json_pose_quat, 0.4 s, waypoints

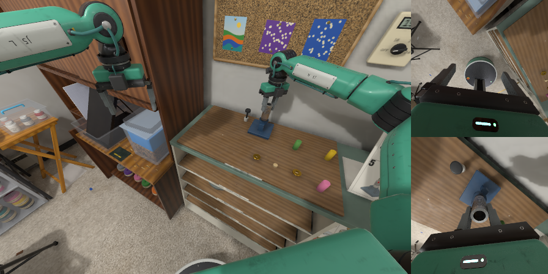R 675 -435 1007, 0 -1 -100, 5 -100 1, 35. L 570 120 1139, 0 0 -100, 0 -100 0, 110. Base. Camera 138 -18 1381, 72 -15 -68, -20 -98 0
{"right": {"position": [0.675, -0.435, 1.007], "rotation": [0.003, 1.000, 0.024, -0.002], "gripper": 0.035}, "left": {"position": [0.570, 0.120, 1.139], "rotation": [0.001, -1.000, 0.000, 0.001], "gripper": 0.110}, "base": [0.000, 0.000, 0.000]}

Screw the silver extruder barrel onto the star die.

{"right": {"position": [0.675, -0.435, 1.004], "gripper": 0.026}, "left": {"position": [0.570, 0.121, 1.139], "rotation": [0.000, -1.000, 0.000, 0.001]}}
